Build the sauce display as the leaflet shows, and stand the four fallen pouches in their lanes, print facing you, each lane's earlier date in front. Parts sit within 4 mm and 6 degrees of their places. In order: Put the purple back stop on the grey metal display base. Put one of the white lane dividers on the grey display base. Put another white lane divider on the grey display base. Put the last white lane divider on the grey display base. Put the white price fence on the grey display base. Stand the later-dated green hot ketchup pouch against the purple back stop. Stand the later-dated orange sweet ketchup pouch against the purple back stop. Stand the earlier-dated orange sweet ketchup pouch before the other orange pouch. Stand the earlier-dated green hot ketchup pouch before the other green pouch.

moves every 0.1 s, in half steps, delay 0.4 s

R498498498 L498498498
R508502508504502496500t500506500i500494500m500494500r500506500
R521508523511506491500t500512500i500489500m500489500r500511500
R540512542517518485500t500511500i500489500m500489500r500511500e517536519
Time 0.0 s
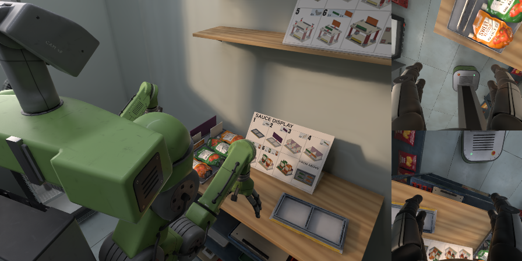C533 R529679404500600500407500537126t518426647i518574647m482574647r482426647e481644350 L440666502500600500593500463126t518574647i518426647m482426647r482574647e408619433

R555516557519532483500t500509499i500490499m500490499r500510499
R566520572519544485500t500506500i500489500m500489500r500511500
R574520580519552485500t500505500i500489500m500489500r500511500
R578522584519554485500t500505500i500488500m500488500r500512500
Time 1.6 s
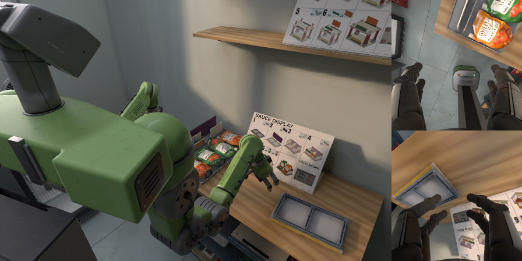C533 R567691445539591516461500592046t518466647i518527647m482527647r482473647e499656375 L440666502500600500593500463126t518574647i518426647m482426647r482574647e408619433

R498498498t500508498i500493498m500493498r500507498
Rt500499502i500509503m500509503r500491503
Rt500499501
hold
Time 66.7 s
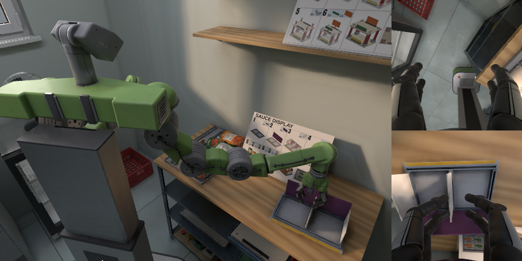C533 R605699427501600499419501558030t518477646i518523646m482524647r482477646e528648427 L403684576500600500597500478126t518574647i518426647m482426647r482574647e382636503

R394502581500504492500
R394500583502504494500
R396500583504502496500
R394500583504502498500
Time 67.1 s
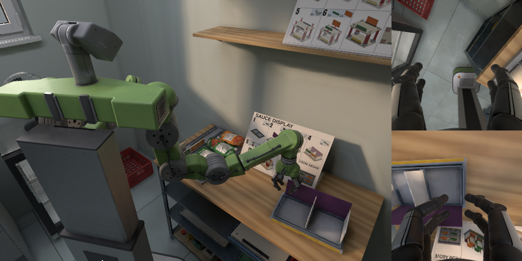C533 R584697444509600498420509559030t518477646i518523646m482524647r482477646e506659433 L402684576500600500598500478126t518574647i518426647m482426647r482574647e382636503

R394500581506504500500
R394500581506504500500
R396500581506502502500
R394500583506502502500
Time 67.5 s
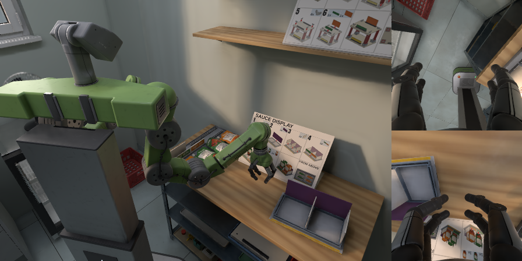C533 R563697461516599499422513561030t518477646i518523646m482524647r482477646e487666436 L403684576500600500598500478126t518574647i518426647m482426647r482574647e382636503

R396500583506504502500
R394500583506504502500
R394500581506502502500
R396500581508502500500
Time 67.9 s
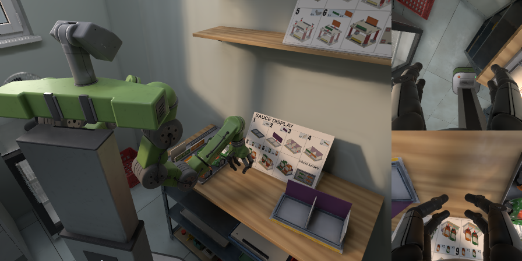C533 R541697478517599501423512563030t518477646i518523646m482524647r482477646e475669435 L402684576500600500597500478126t518574647i518426647m482426647r482574647e382636503

R396500581508502500500
R394500581510502503500
R394500581510502503500
R394498581510502503500
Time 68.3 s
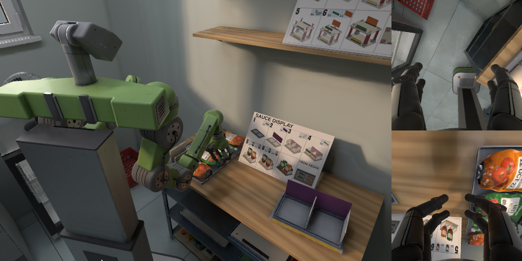C533 R519697495517598504425510565030t518477646i518523646m482524647r482477646e470671436 L402684576500600500597500478126t518574647i518426647m482426647r482574647e382636503

R396498581510502505500
R396500581510502505500
R396500581508502502500
R402502575506500502500
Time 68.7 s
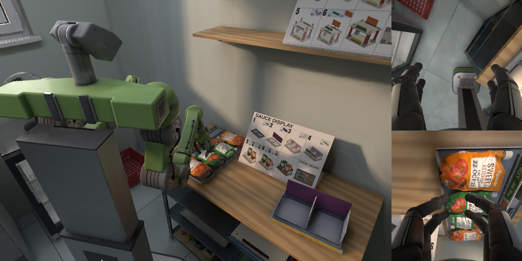C533 R498697512518598509426507567030t518477646i518523646m482524647r482477646e468673442 L402684576500600500597500478126t518574647i518426647m482426647r482574647e382636503

R410506565
R433512549504500502500
R456516532
R477512515
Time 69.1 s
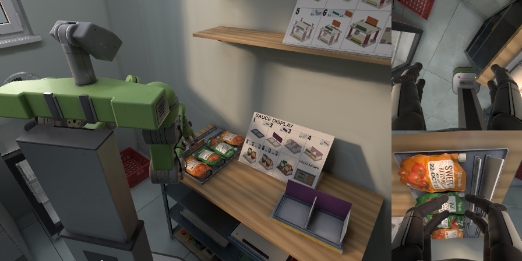C533 R476697529517598514428503569030t518477646i518523646m482524647r482477646e464674453 L402684576500600500597500478126t518574647i518426647m482426647r482574647e382636503

hold
hold
hold
hold
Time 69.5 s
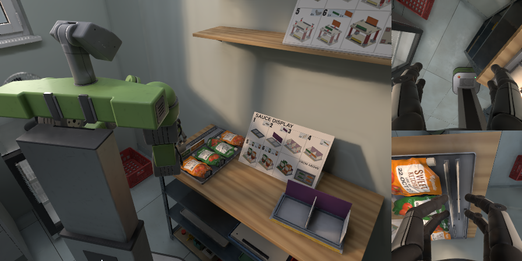C533 R462700541516597515428501569030t518477646i518523646m482524647r482477646e459674462 L402684576500600500597500478126t518574647i518426647m482426647r482574647e382636503

hold
hold
hold
R502498496
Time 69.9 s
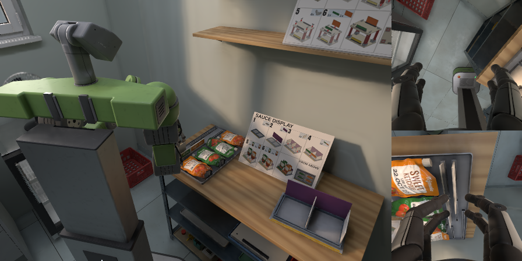C533 R461700541516597516428500569030t518477646i518523646m482524647r482477646e459674463 L402684576500600500597500478126t518574647i518426647m482426647r482574647e382636503

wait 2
R500500498
hold
R500500498t500502500i500498500m500497500r500502500
R500512492t500504500i500496500m500495500r500505500
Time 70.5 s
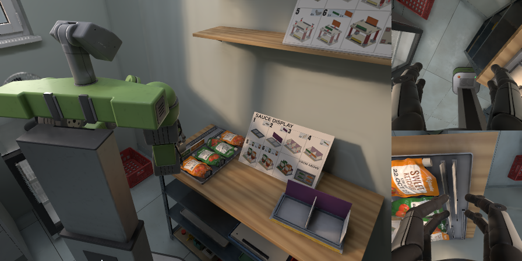C533 R461700541516597516428500569030t518477646i518523646m482524647r482477646e459674463 L402684576500600500597500478126t518574647i518426647m482426647r482574647e382636503

R501528488m500495500
R501534490500498500500t500504500i500496500m500495500r500505500
R500534494t500504500i500496500m500495500r500505500
R500530496t500504500i500496500m500495500r500505500
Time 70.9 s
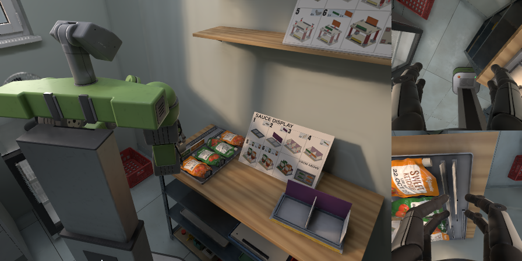C533 R461701541516597516428500569030t518477646i518523646m482523647r482477646e459675462 L402684576500600500597500478126t518574647i518426647m482426647r482574647e382636503

R500528496t500504500i500496500m500495500r500505500
R500516498t500504500i500496500m500495500r500505500
Rt500504500i500496500m500495500r500505500
Rt500504500i500496500m500495500r500505500
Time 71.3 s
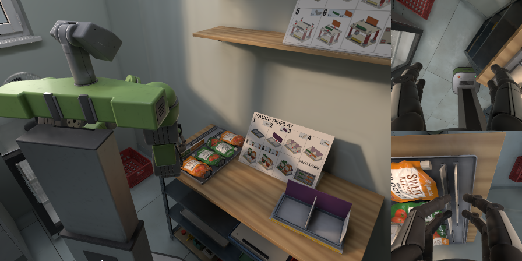C533 R461707540515598516427500568020t518483646i518518646m482517647r482483647e459678460 L402684576500600500597500478126t518574647i518426647m482426647r482574647e382636503

Rt500504500i500496500m500495500r500505500
Rt500504500i500496500m500495500r500505500
Rt500504500i500496500m500499499r500500499
Rt500499500i500496500m500500499r500500499
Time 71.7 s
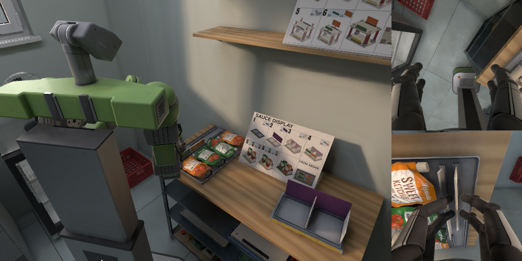C533 R461711540515598516427500568010t518488646i518514646m482511647r482489647e459679458 L402684576500600500597500478126t518574647i518426647m482426647r482574647e382636503

Rt500501500i500499500m500496499r500504499
Rt500510495i500486493m500482492r500518492
Rt500520489i500474484m500470483r500530483
R500494498t500525485i500466477m500463475r500536475
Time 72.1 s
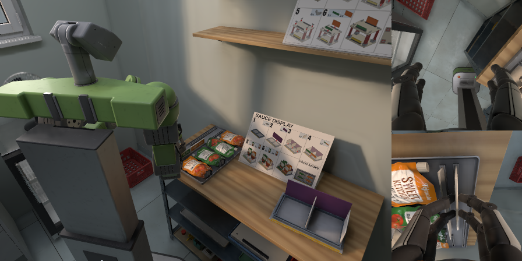C533 R461711540515597516427500568002t518492647i518510647m482509647r482491647e459679458 L402684576500600500597500478126t518574647i518426647m482426647r482574647e382636503

R500474498i500467479
R504448494502500500500t500523486i500468479r500535476
R521424485508500500500
R543414474514500501500
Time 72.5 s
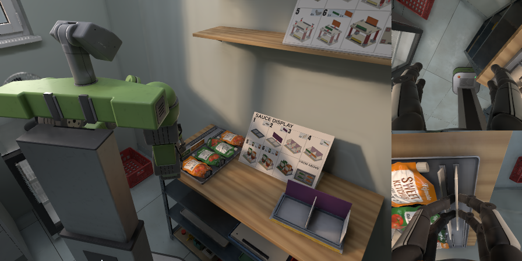C533 R461711540515598516427500568000t518493646i518507646m482507647r482493646e459679458 L402684576500600500597500478126t518574647i518426647m482426647r482574647e382636503

R578432460
R605460449504498498500
R619484444500498496500
R621498440496498496500
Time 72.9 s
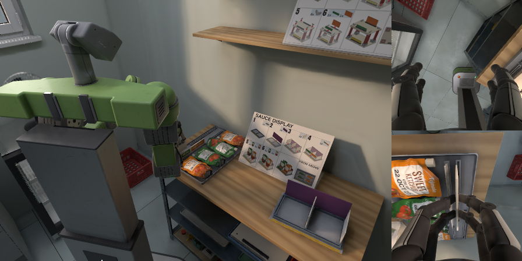C533 R464699538515597520427497568000t518494645i518507645m482507647r482494646e460677459 L402684576500600500597500478126t518574647i518426647m482426647r482574647e382636503

R621502440494498498500
R621504438494496498500
R619504436494496498500
R618504432494498498500
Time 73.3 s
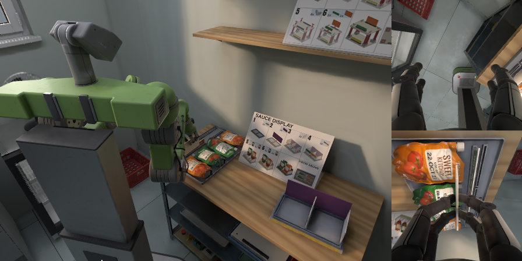C533 R485692528515596524426495567000t518494645i518507645m482507646r482494646e466676451 L402684576500600500597500478126t518574647i518426647m482426647r482574647e382636503

R616504430494498498500
R614504424496496498500
R608504418
R603504411498498498500
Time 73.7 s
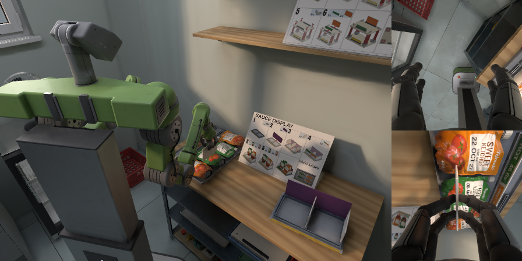C533 R510693516515597521424498565000t518494645i518507645m482507646r482494646e472676446 L402684576500600500598500478126t518574647i518426647m482426647r482574647e382636503

R593504405498498498500
R589502398498496498500
R584502394498496496500
R582502394
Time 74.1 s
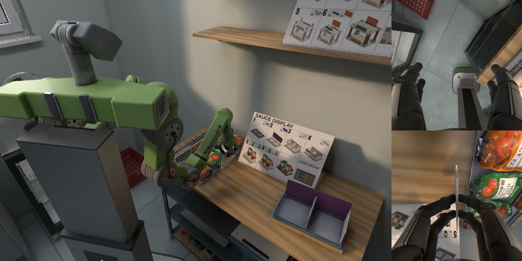C533 R534694500515597520422499563000t518494645i518507645m482507646r482494646e478675442 L402684576500600500597500478126t518574647i518426647m482426647r482574647e382636503

R580502392498498496500
R578500392498498494500
R576500390498496494500
R574500392
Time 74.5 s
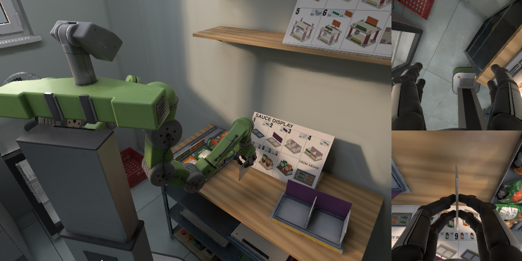C533 R553695479515597520421500561000t518494645i518507645m482507646r482494646e484674437 L402684576500600500597500478126t518574647i518426647m482426647r482574647e382636503

R569502397
R561506407498500502500
R546512430498500504500
R528516455498500506500
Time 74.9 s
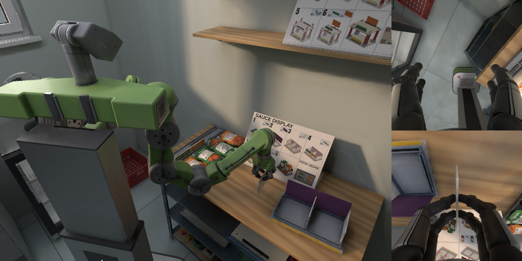C533 R569696457517597520419502559000t518494645i518507645m482507646r482494646e491672432 L403684576500600500597500478126t518574647i518426647m482426647r482574647e382636503

R511512479498500504500
Re496470498
R498498498
hold
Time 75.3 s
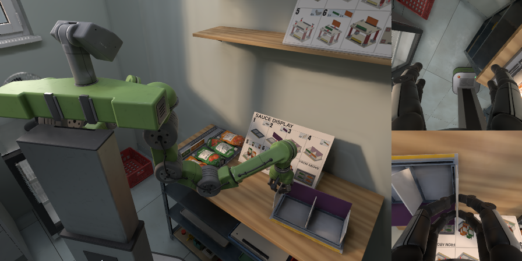C533 R581698440514597519419500558000t518494645i518507645m482507646r482494646e501669427 L403684576500600500597500478126t518574647i518426647m482426647r482574647e382636503

hold
hold
R498502502500500494500
R498504506501500488500
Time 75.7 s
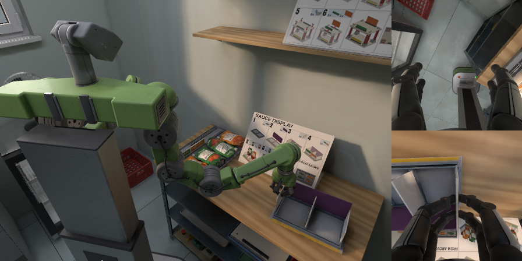C533 R582699438513597519419500558000t518494645i518507645m482507646r482494646e503668426 L402684576500600500597500478126t518574647i518426647m482426647r482574647e382636503

R496506508499500486500
R494504506499498484500
R496504506501498484500
R496506506501500486500
R497510510501500490500
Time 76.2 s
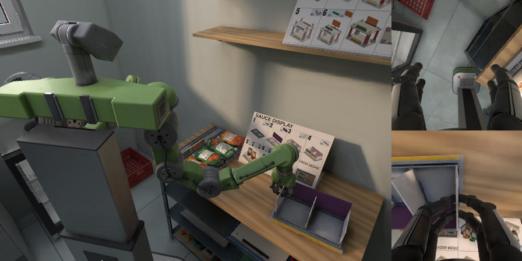C533 R583700439517597519419503558000t518494645i518507645m482507646r482494646e501670426 L403684576500600500597500478126t518574647i518426647m482426647r482574647e382636503

R497514514500500494500
R499514510
R498512502500500498500
R498510500
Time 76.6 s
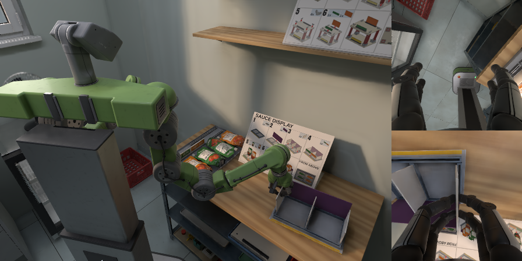C533 R582701441527594519419512558000t518494645i518507645m482507646r482494646e496674427 L402684576500600500598500478126t518574647i518426647m482426647r482574647e382636503

R496510498
R494506500
R492502502502500502500
R492502504
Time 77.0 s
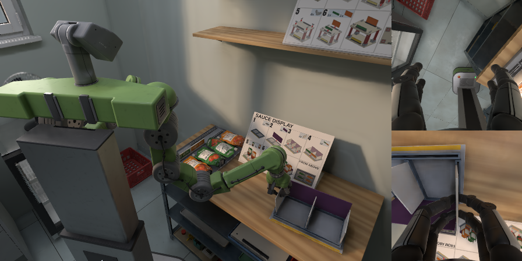C533 R583705443530594519419514558000t518494645i518507645m482507646r482494646e493676427 L403684576500600500597500478126t518574647i518426647m482426647r482574647e382636503

R492502502502500502500
R494502494504500504500
R499502484506500508500
R501502478507500510500
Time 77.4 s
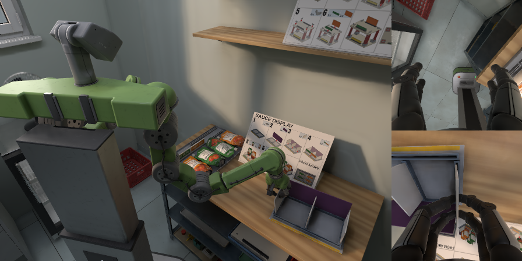C533 R582706443529594519419513558000t518494645i518507645m482507646r482494646e492677427 L402684576500600500597500478126t518574647i518426647m482426647r482574647e382636503

R501502478505500510500t500522487i500467478m500464476r500534478
R503508486499502512500
R504510494493502516500
R506512498487500515500
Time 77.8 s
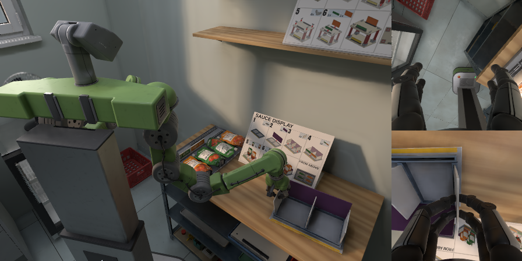C533 R581707442526594521419509558000t518494645i518507645m482507647r482494646e493676427 L403684576500600500597500478126t518574647i518426647m482426647r482574647e382636503

R506512498487500513500
R502510498491502510500
R500506498496502504500
R498504498498500500500
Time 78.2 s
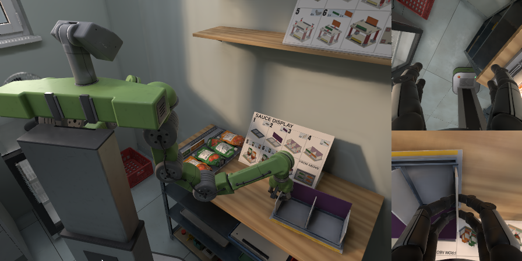C533 R583708441518596523418502558000t518494645i518507646m482507646r482494646e499674426 L402684576500600500598500478126t518574647i518426647m482426647r482574647e382636503

R498502498500500498500
R498502498
hold
hold
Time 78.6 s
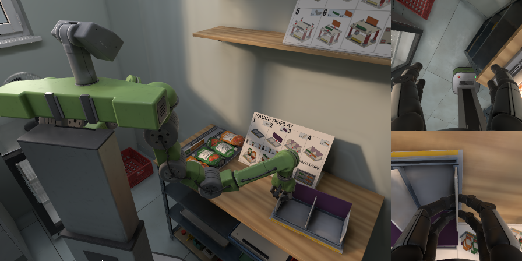C533 R584710442512598518419499558000t518494645i518507646m482507646r482494646e503672427 L403684576500600500597500478126t518574647i518426647m482426647r482574647e382636503

R498502498t500512494i500482491m500480490r500519491
R498504498498500500500t500500501i500499500m500499500r500501500
R496502496t500499500i500501500m500501500r500499500
R496502498498500502500t500499500i500501500m500501500r500499500
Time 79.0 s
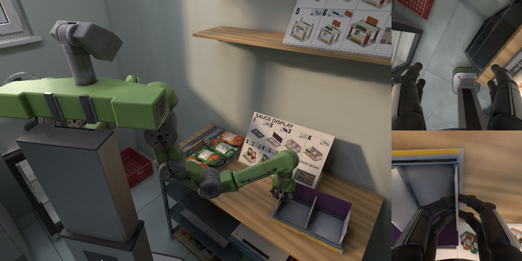C533 R584710442513597519418500558000t518494645i518507645m482507646r482494646e503672427 L402684576500600500597500478126t518574647i518426647m482426647r482574647e382636503

R498502498t500498499i500501499m500501499r500499499
Rt500498499i500502499m500502499r500498499
Rt500490500i500509500m500510499r500490499
R496494498t500486501i500515501m500515500r500484500
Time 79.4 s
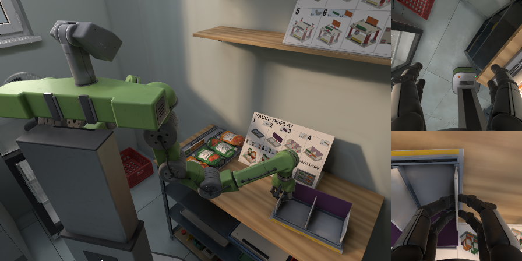C533 R584710442513597518418500558001t518492647i518509646m482509647r482492647e503672427 L402684576500600500597500478126t518574647i518426647m482426647r482574647e382636503

R496472498t500489501i500511501m500512500r500487500
R494450504502500498500r500493501
R471444523i500502500m500502500
R444450545
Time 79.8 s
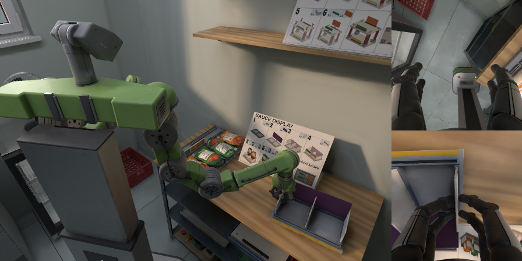C533 R584711442512598518418500558008t518488646i518512645m482512646r482489646e503672428 L403684576500600500597500478126t518574647i518426647m482426647r482574647e382636503

R419468564500502500500
R404488577
R395502585500504502500
R396506583
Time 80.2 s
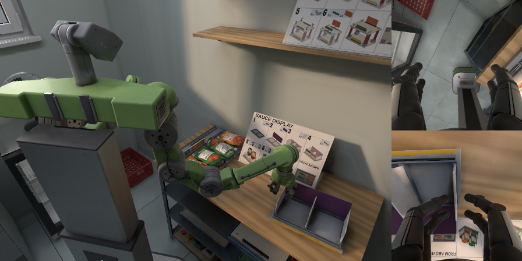C533 R582703444513597519418500558030t518477647i518523646m482523646r482476647e502670428 L403684576500600500597500478126t518574647i518426647m482426647r482574647e382636503

R396506583500504502500
R396506583
R393508585502504502500
R395508585502504502500
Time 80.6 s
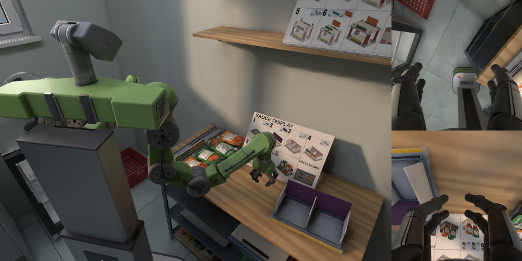C533 R564699459514597518420501560030t518477647i518523646m482523646r482476647e488674432 L402684576500600500598500478126t518574647i518426647m482426647r482574647e382636503

R395506585500504502500
R396506583
R394508583502502502500
R396508583502504502500
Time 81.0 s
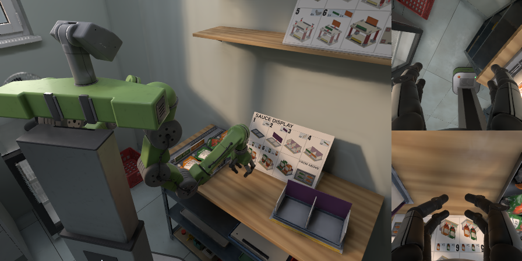C533 R542701476515597517421501562030t518477647i518523646m482523646r482476647e475678433 L402684576500600500597500478126t518574647i518426647m482426647r482574647e382636503

R397506585502504502500
R396506583502504502500
R396506583502504502500
R396504583
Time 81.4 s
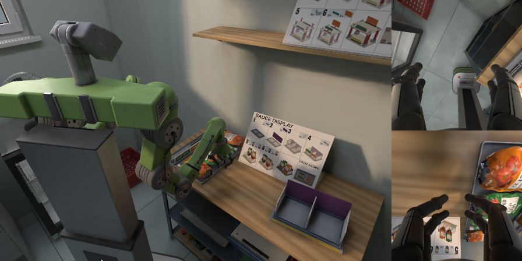C533 R521702494515598516423502564030t518477647i518523646m482523646r482476647e469680432 L402684576500600500597500478126t518574647i518426647m482426647r482574647e382636503

R395506585502502502500
R396508583502504502500
R402510577
R414512568
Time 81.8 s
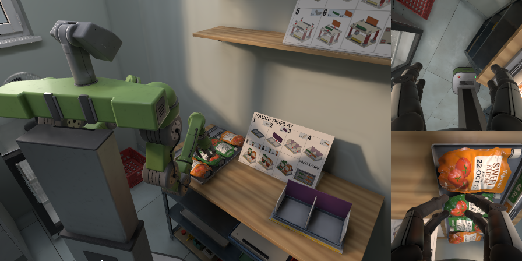C533 R499704511516598515425501567030t518477647i518523646m482523646r482476647e467681438 L402684576500600500597500478126t518574647i518426647m482426647r482574647e382636503

R435516551
R456520532
R479514515
hold
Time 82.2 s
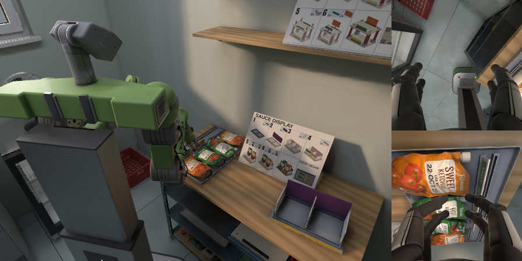C533 R478705528516598515427501568030t518477647i518523646m482523646r482476647e464680450 L402684576500600500597500478126t518574647i518426647m482426647r482574647e382636503

hold
hold
hold
R500514498t500503500i500498500m500498500r500504500
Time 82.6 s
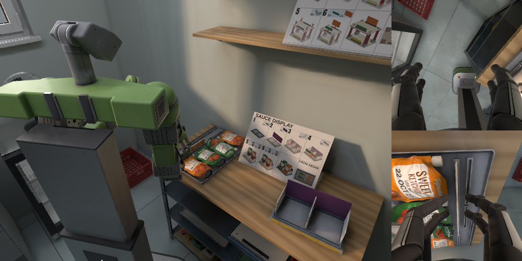C533 R468709536516598515427501568030t518477647i518523646m482523646r482476647e462680456 L402684576500600500597500478126t518574647i518426647m482426647r482574647e382636503

R500530498t500505500i500496500m500496500r500506500
R500536498t500505500i500496500
R500534498502500500500t500505500i500496500m500496500r500506499
R500530498t500505500i500496500m500496500r500506499
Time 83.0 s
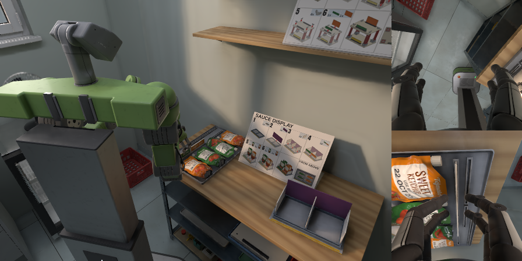C533 R468709536515598516427500568030t518477647i518523646m482523646r482476647e462680456 L402684576500600500597500478126t518574647i518426647m482426647r482574647e382636503

R498526498t500505500i500496500m500496500r500505500
R498516498t500505500i500496500m500496500r500504500
Rt500505500i500496500m500496500r500504500
Rt500505500i500496500m500496500r500505500
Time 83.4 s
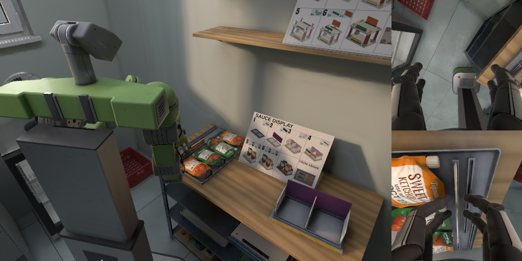C533 R469716537515598516427500568021t518483647i518519646m482520646r482482647e462682454 L402684576500600500597500478126t518574647i518426647m482426647r482574647e382636503

Rt500505500i500496500m500496500r500505500
Rt500505500i500496500m500496500r500505500
Ri500495500m500496500r500505500
Rt501500500i500495500m500501500
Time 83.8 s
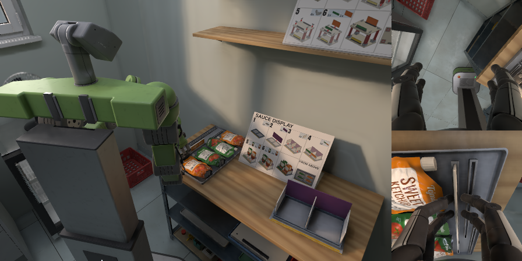C533 R468720537515597516427500568010t518489647i518515646m482515646r482488646e462682453 L402684576500600500597500478126t518574647i518426647m482426647r482574647e382636503

Rt501506497i500494497m500494497r500506497
Rt500516492i500481490m500480490r500519489
Rt500524486i500469481m500468482r500530480
R500494498t500525484i500466478m500466479r500532478
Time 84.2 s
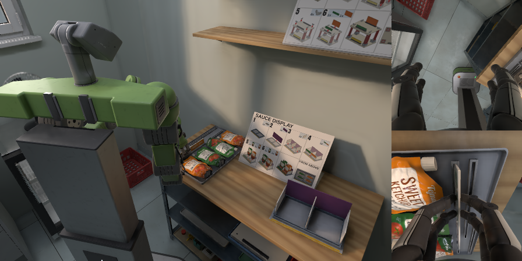C533 R468720537515597516427500568002t518493647i518511647m482512647r482493647e462682453 L402684576500600500597500478126t518574647i518426647m482426647r482574647e382636503

R500472498
R502448496
R519424485500502500500t500524485
R540414472500504498500
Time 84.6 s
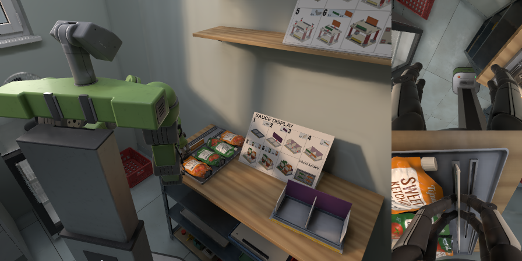C533 R469720536515598516427500568000t518495646i518509646m482509645r482496645e462683453 L402684576500600500597500478126t518574647i518426647m482426647r482574647e382636503

R567424453504508496500
R589446439506514492500
R604466427511522489500e515498443 Le502502504
R606478425513528487500
